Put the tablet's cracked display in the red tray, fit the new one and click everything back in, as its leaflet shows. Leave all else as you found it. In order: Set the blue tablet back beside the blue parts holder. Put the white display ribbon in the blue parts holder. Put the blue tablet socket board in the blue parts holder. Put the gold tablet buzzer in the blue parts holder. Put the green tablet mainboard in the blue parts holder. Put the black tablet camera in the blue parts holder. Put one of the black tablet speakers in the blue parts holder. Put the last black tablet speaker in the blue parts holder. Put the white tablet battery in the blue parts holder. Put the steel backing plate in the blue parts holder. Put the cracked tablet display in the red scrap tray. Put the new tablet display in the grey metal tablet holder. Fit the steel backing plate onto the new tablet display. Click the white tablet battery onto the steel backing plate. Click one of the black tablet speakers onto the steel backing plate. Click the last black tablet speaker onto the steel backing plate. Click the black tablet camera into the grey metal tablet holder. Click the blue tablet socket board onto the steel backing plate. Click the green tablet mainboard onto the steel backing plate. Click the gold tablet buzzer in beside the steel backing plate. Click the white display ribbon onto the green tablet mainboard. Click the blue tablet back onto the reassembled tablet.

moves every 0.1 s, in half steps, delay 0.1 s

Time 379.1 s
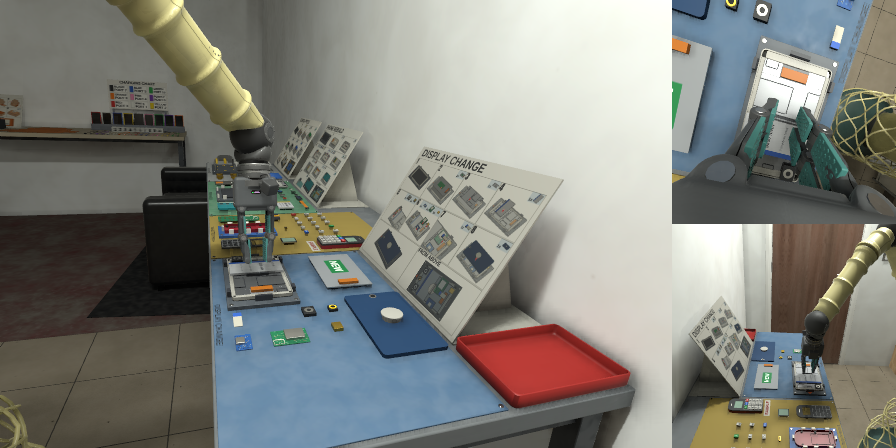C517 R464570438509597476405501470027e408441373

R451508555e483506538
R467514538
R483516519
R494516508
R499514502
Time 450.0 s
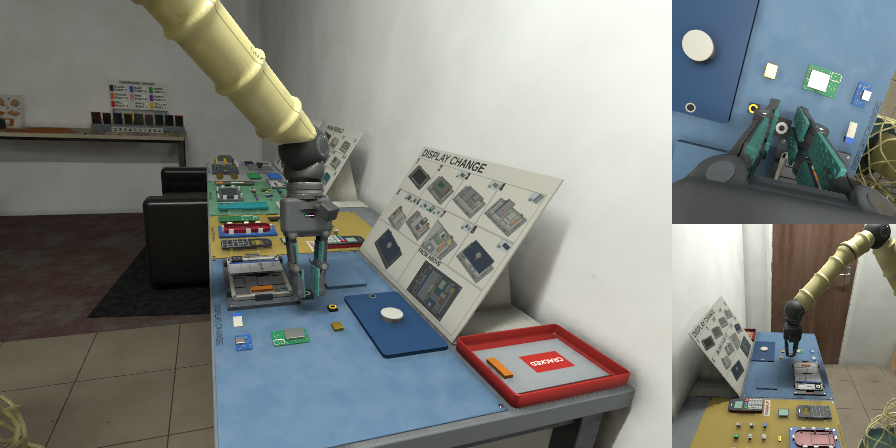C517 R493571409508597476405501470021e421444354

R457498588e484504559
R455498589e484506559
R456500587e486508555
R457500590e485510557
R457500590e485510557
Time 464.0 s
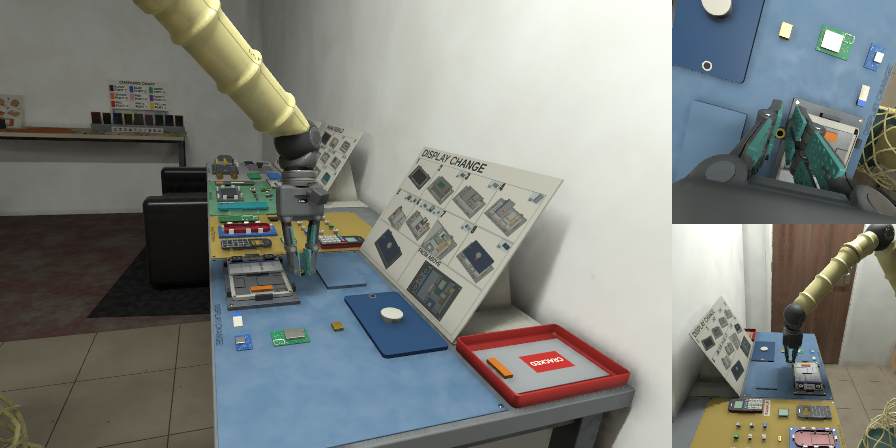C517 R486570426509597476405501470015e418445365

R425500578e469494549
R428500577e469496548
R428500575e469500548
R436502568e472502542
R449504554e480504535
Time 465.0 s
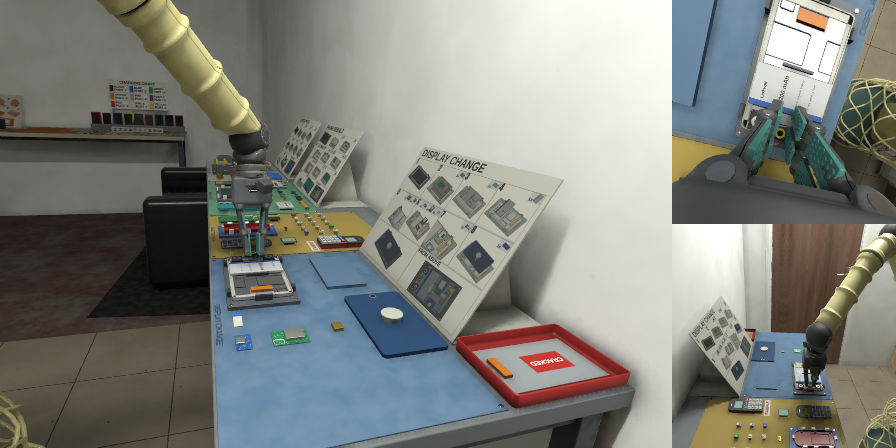C517 R462573451508597476405501470015e408445383

R500500500
hold
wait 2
R499504502e509504495
R499508502e519508493
R500510500e522508490
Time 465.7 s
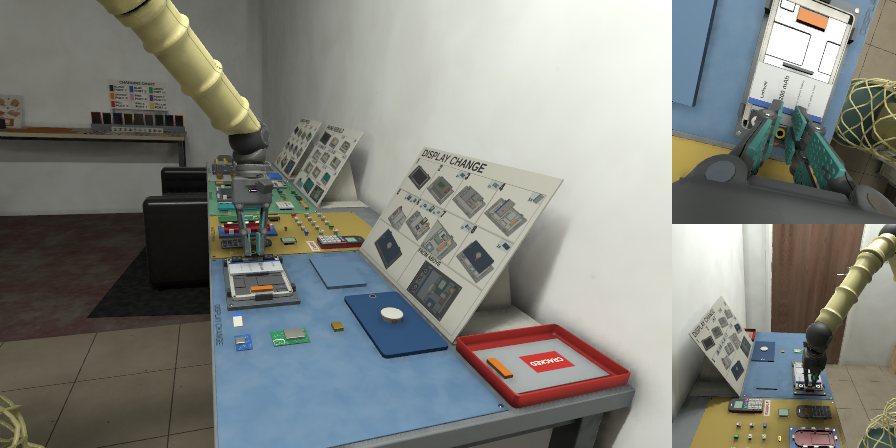C517 R462574452508597476405501470015e409446382

R500510500e522508490
R499510502e513508495
R499510502e505506502
R499514502e504506506
R500518500e504506506
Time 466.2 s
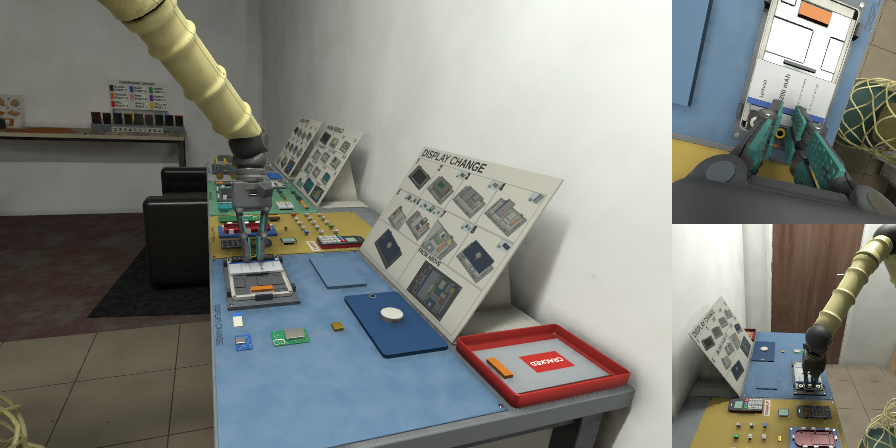C517 R462575451508597476405501470015e413447381

Re504508506
hold
R499510502
R499506502
hold
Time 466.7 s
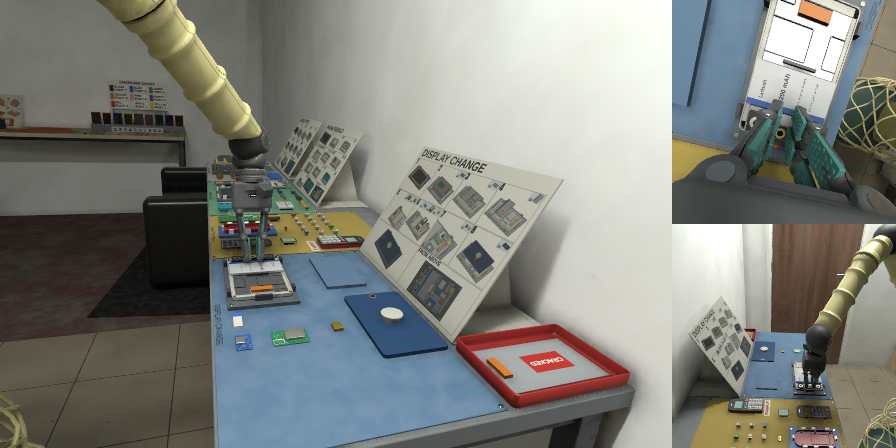C517 R462576451508597477405501470015e412447381

hold
R500500500
hold
hold
hold
R499500502500500500510
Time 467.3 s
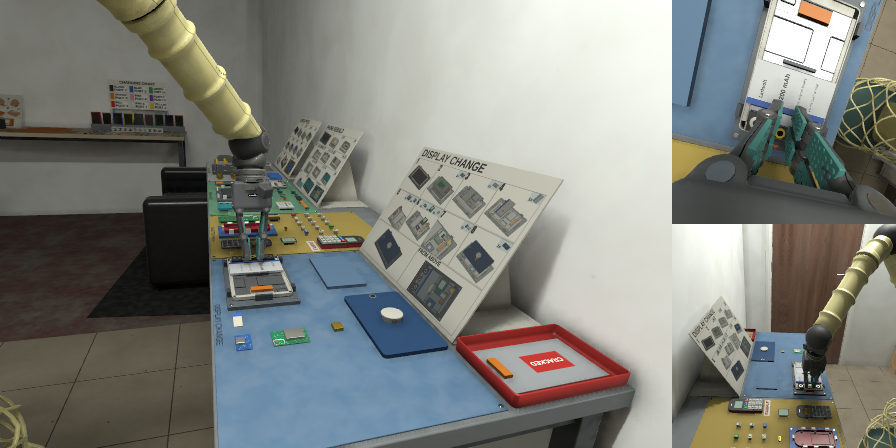C517 R462576451508597477405501470015e412447381

R499500502500500500504
R500500500
hold
R500496500
R500490500
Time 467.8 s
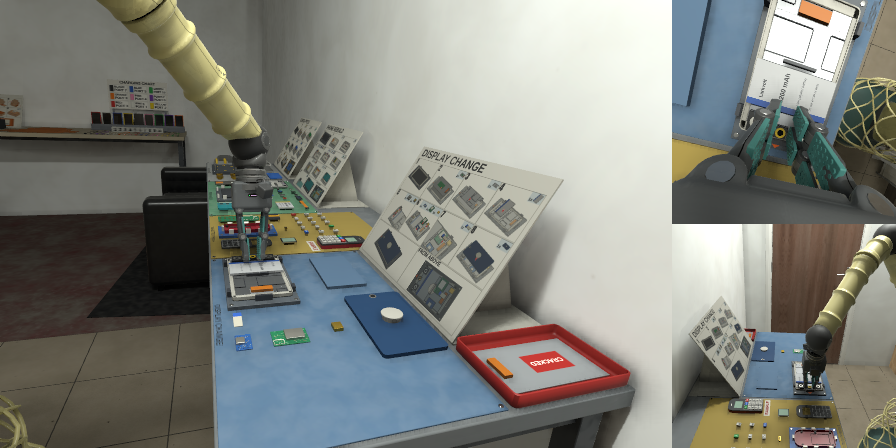C517 R462576451508597477405501470019e412447381

R501482494
R504474473
R506474448e496476456
R509486423e500476443
R513496409e500476436
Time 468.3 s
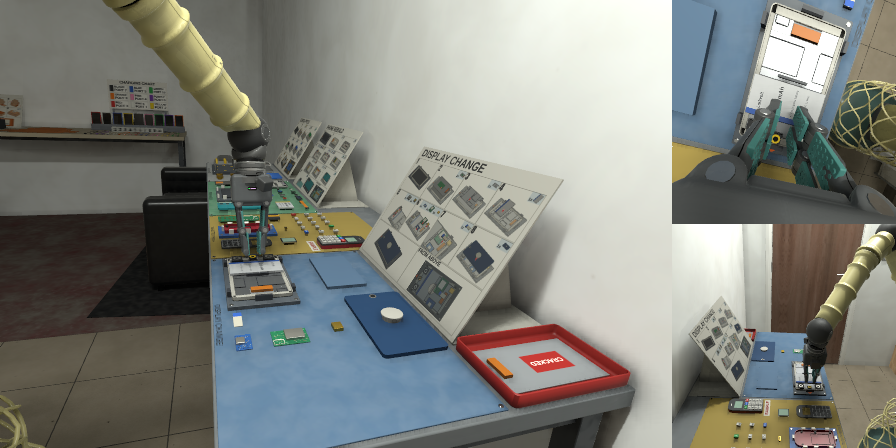C517 R463570441508597477405501470019e411442371

R514500403e499478434
R513498400498500499500e498478433
R513498400e497480435
R511498404e497482435
R511500404e495486434
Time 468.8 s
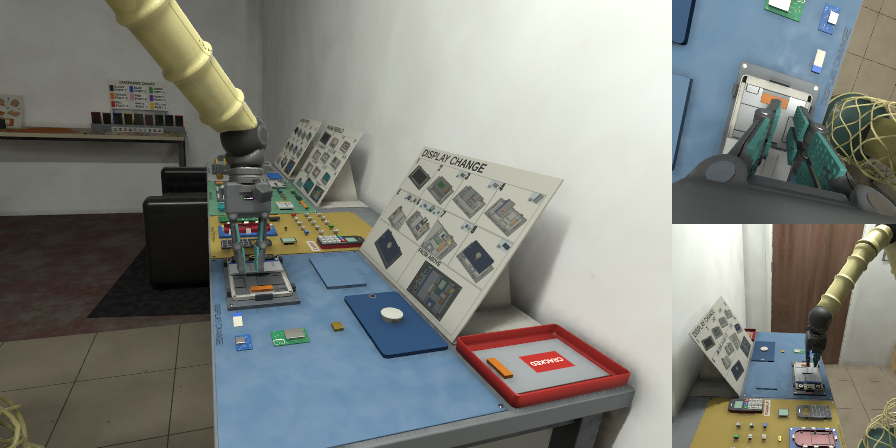C517 R467570417509597477405501470019e410436353

R512500402e493486433
R514500403e493488433
R514498403e492490435
R512498402e490490436
R511504413e493494444
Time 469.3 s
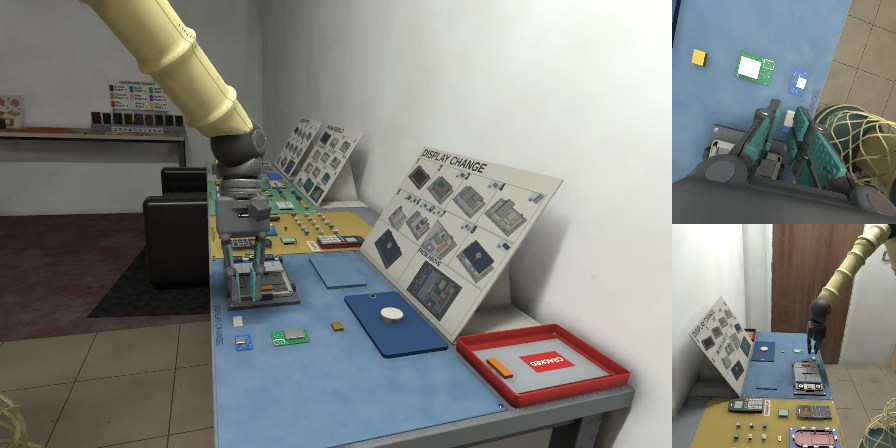C517 R471570387508597477405501470019e409433334

R508514429e500500461
R506522452
R504524477
R500520496
hold
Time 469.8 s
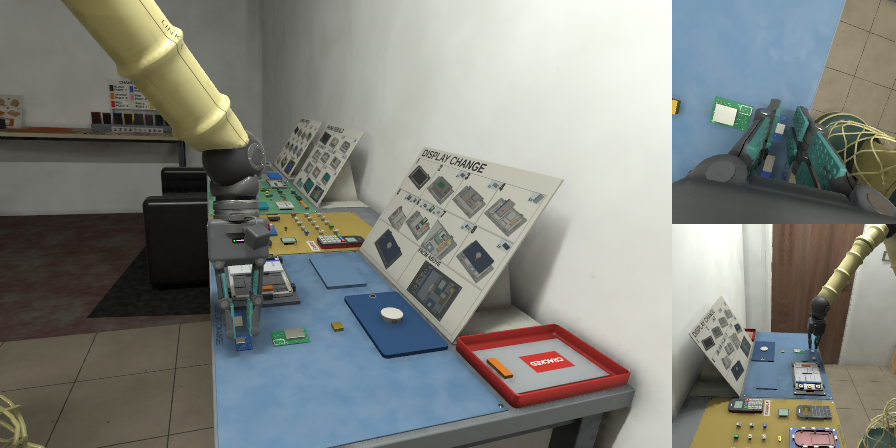C517 R473575376508597476405501470019e410434329

R499502502
R500500500
hold
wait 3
R499506502500500500503
R500512500
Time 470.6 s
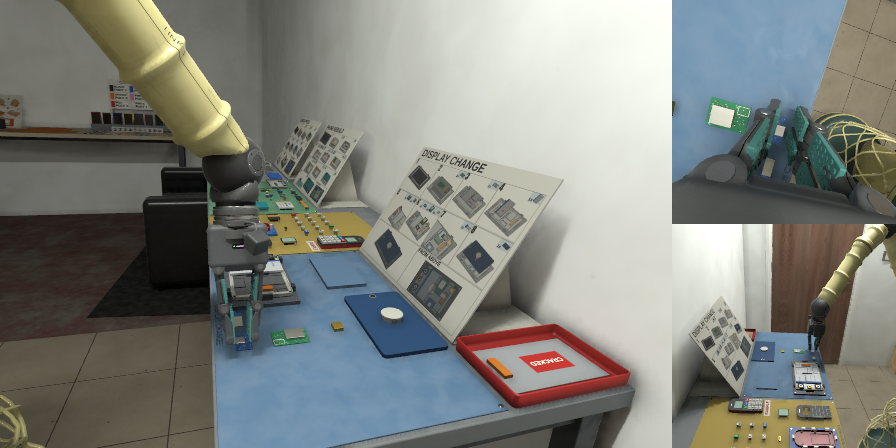C517 R472576376509597476405501470021e410434330

R500514500
R500512500
hold
hold
hold
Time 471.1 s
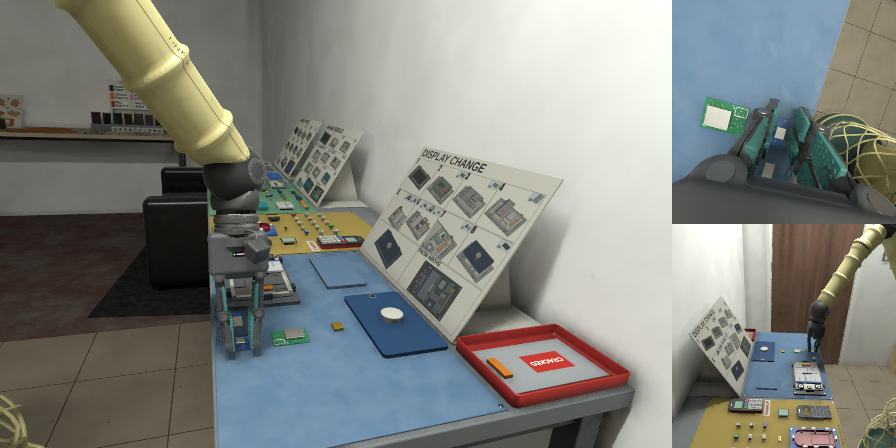C517 R473579376508597476405501470022e411435331

R499500502500500500486
hold
R500500500
hold
hold
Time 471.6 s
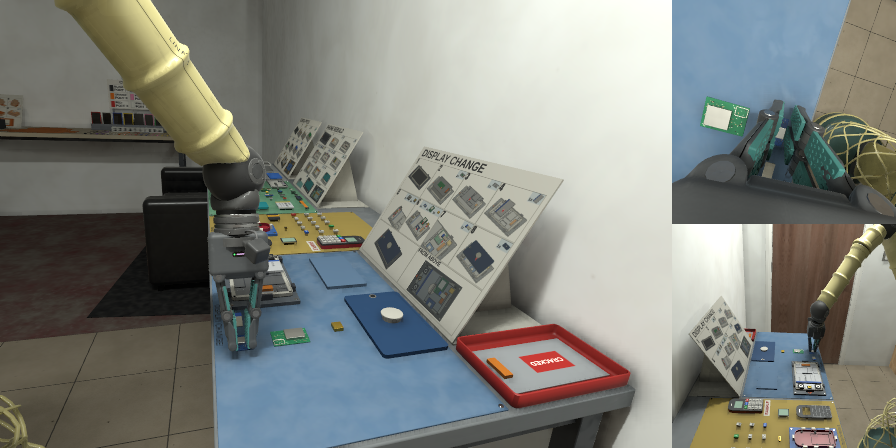C517 R473579376508597476405501470013e412435331

R500500500500500500495
R500492500
R500476500e492496479
R494464513
R489460534
R483468561
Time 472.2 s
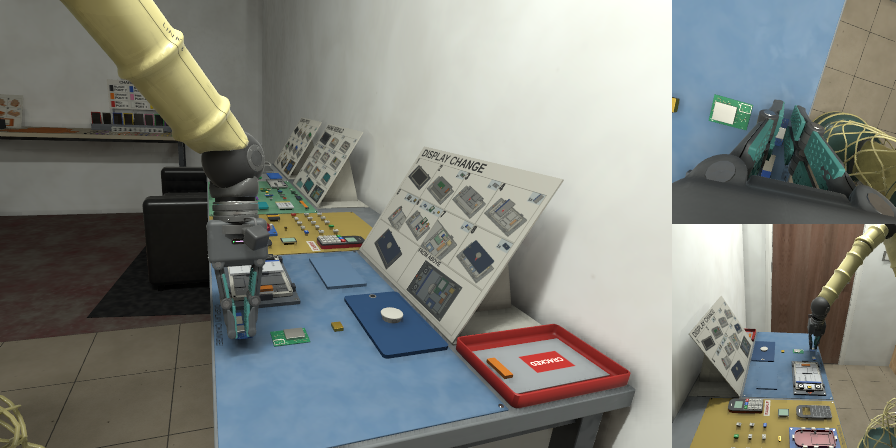C517 R471572379508597476405501470013e408433329

R478484582e495498548
R476496590e505506557
R475500594e502506563
R474498596e500506564
R472500595e500508564
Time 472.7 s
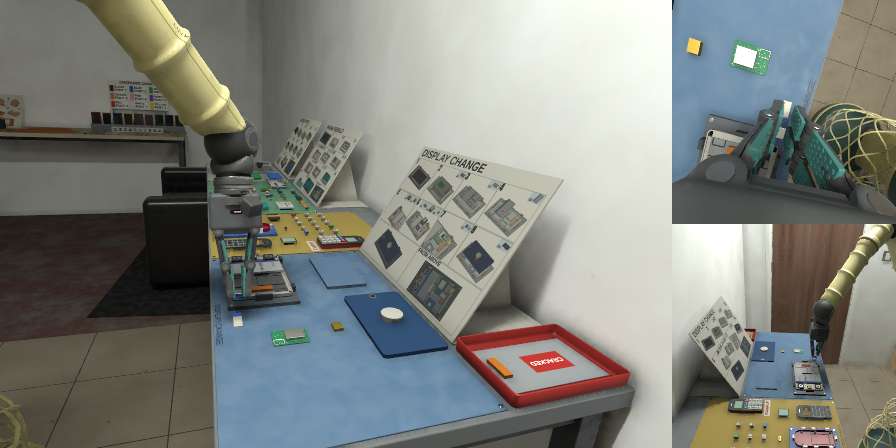C517 R465570403509597475405501470013e407433346

R477502584e500510557
R481506570e503510547
R486508551e504510535
R492514527
R498514510
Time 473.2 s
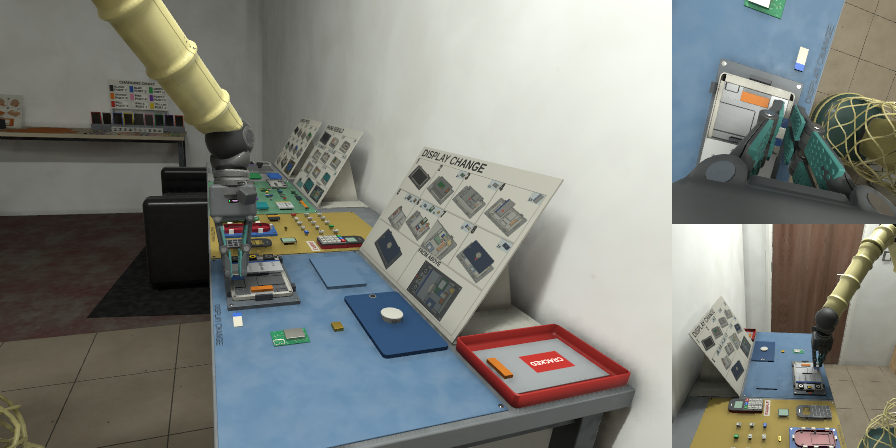C517 R460572420508597476405501470013e407436358

R499508502
hold
hold
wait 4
R500504500
R500508500
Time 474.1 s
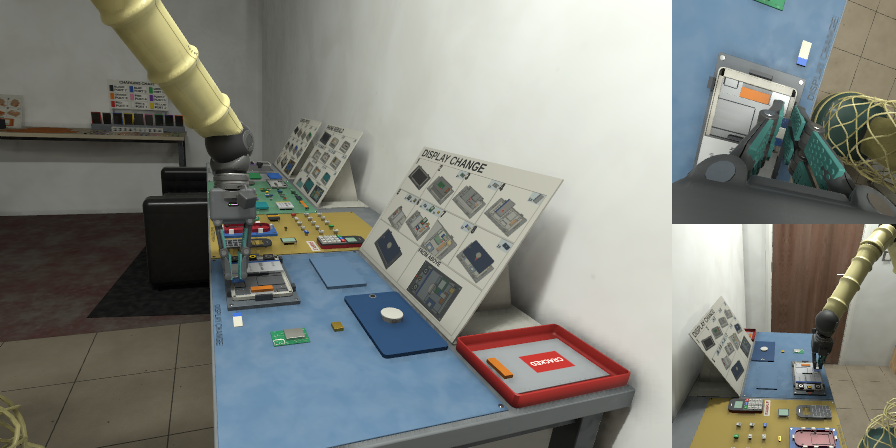C517 R460573420508597476405501470013e408436359

R500510500
R500508500
R500508500
R500510500
R500512500
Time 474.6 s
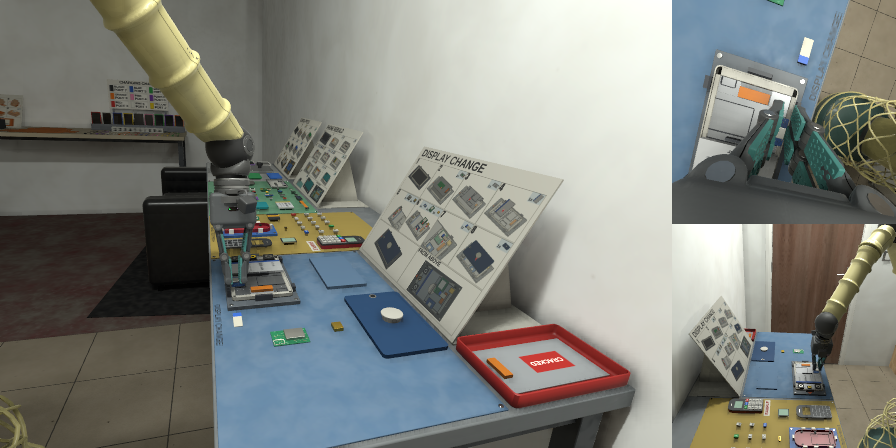C517 R460575420508597476405501470013e408437360

R500514500
R500514500
hold
R500508500
R500504500
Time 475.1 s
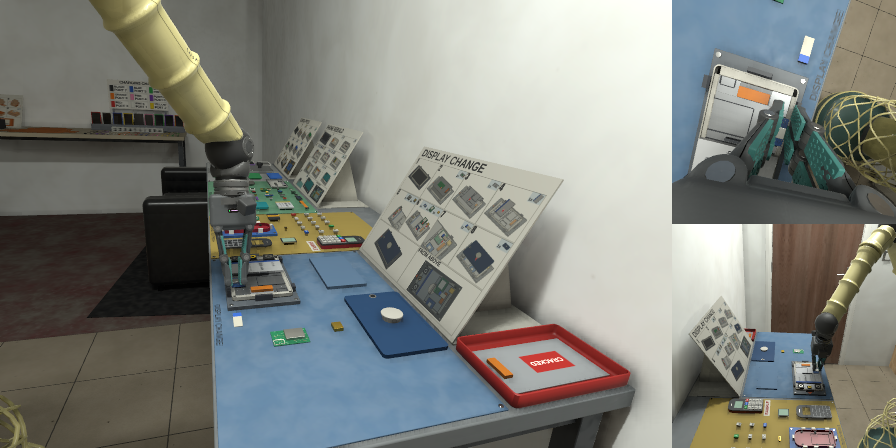C517 R460576420508597477405501470013e409437360

R500502500
hold
hold
R500502500498500499526
hold
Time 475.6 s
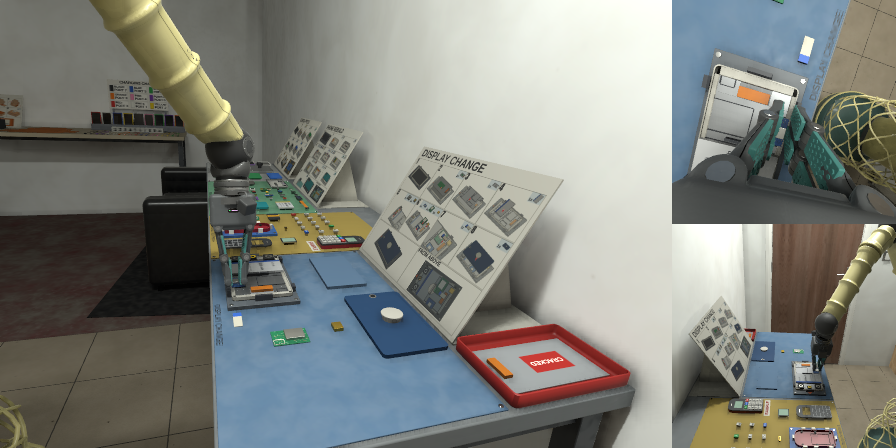C517 R460576420509597476405501470018e408437361

hold
hold
hold
hold
R500492500e505500489
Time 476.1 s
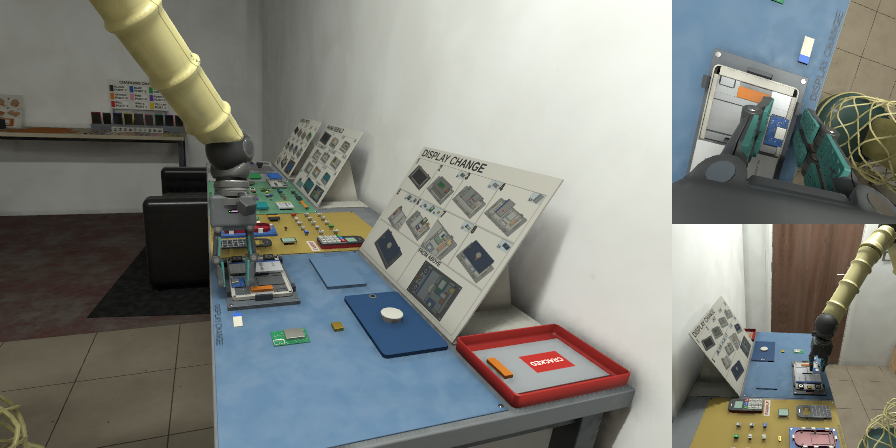C517 R460576420509597476405501470039e408437361

R500482500e501496483
R509474489e497492477
R525472470
R544480447501500503500
R559492428e524502443
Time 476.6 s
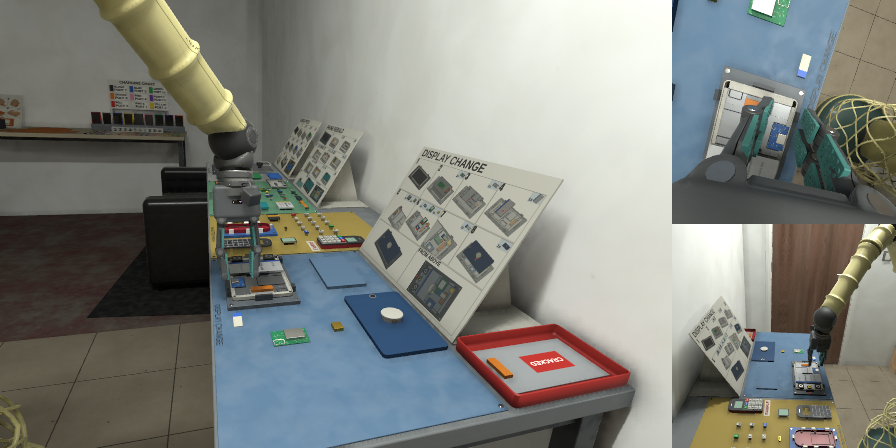C517 R465570414508597476405501470039e409436353

R567498421e527508440
R568500419e527510442
R568500419e525510445
R569500417e525510445
R562506427e523514454
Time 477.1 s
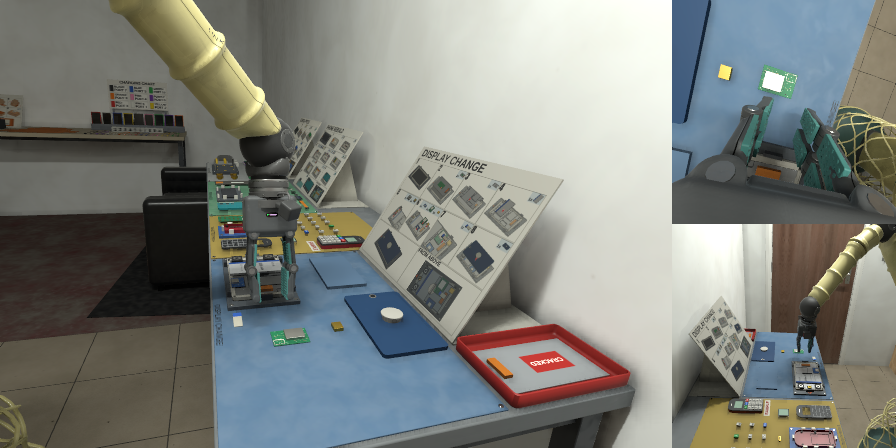C517 R484570392507597476405500470039e417438337

R552514440e523516464
R536522459
R517524481
R502520496
R497510501
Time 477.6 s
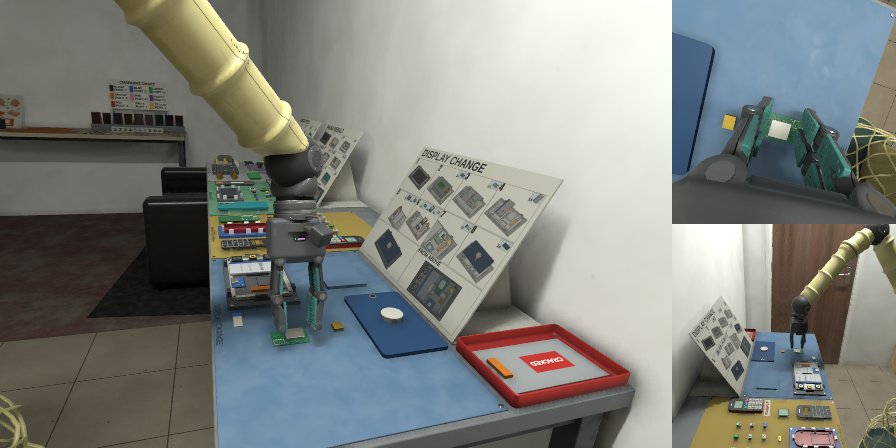C517 R492575382507597476405500470039e422442332

hold
hold
hold
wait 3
R500506500
R503512499
